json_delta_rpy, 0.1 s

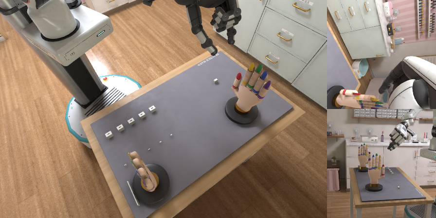R 726 178 1013, 65 -18 -74, 34 94 7, 25, tips 21 34 177, 22 99 178, 9 62 106, -14 57 93, -30 55 85. Base. Camera 885 -257 1373, -38 37 -85, 79 61 -8

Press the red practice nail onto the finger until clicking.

{"done": true}
